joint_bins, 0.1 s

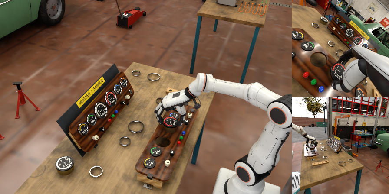R joints 33 -11 124 22 53 -79, 489 -153 101, -1 0 -100, 98 19 -1, 75, tips 22 16 177, 34 112 178, 9 114 178, -14 61 79, -31 59 72. Torso joints 391. Base. Camera 210 890 1114, 29 -72 -62, -92 -40 3

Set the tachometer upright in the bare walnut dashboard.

128 128 128 128 128 128 114 128 128 128 128 128 128 128 128 128 128 128 128 128 128 128 128 128 128 128
